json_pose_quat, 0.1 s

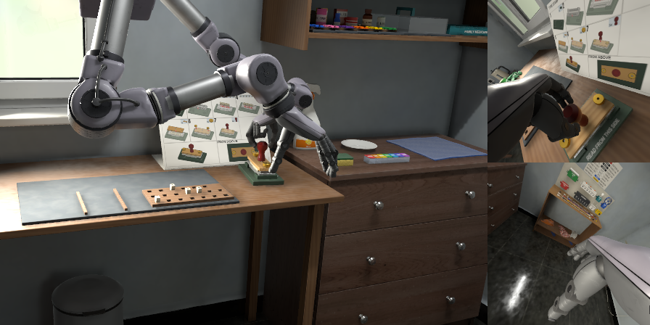R 384 -348 1072, 0 0 -100, 100 0 0, 96, tips 15 -12 123, 26 105 124, 5 106 125, -16 106 122, -40 102 103. L 451 406 920, 0 0 -100, 98 -20 0, 39, tips 15 -20 124, 23 -74 125, 5 -74 125, -11 -40 66, -27 -38 59. Base. Camera 81 -1423 1413, 16 94 -29, 99 -15 6
{"right": {"position": [0.384, -0.348, 1.072], "rotation": [0.000, -0.707, -0.707, 0.000], "gripper": 0.096, "thumb": [0.015, -0.012, 0.123], "index": [0.026, 0.105, 0.124], "middle": [0.005, 0.106, 0.125], "ring": [-0.016, 0.106, 0.122], "little": [-0.040, 0.102, 0.103]}, "left": {"position": [0.451, 0.406, 0.920], "rotation": [0.000, 0.776, 0.631, 0.001], "gripper": 0.039, "thumb": [0.015, -0.020, 0.124], "index": [0.023, -0.074, 0.125], "middle": [0.005, -0.074, 0.125], "ring": [-0.011, -0.040, 0.066], "little": [-0.027, -0.038, 0.059]}, "base": [0.000, 0.000, 0.000]}

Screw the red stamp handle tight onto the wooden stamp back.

{"right": {"position": [0.385, -0.348, 1.072]}, "left": {"position": [0.452, 0.407, 0.920], "rotation": [0.000, 0.779, 0.628, 0.001], "gripper": 0.033, "thumb": [0.015, -0.024, 0.124], "index": [0.023, -0.069, 0.125], "middle": [0.005, -0.070, 0.125]}}
